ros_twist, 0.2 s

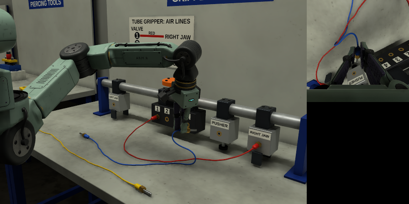R 716 -158 941, 19 19 -96, 39 89 25, 12. Base. Camera -12 -702 1263, 71 65 -26, 68 -74 0

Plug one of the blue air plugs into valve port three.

twist: {linear: {x: 0.006, y: 0.256, z: 0.002}, angular: {x: 0.20, y: -0.31, z: 0.78}}
gripper: {position: 0.000}
cmd_vel: {linear: {x: 0.000, y: 0.000}, angular: {z: 0.00}}
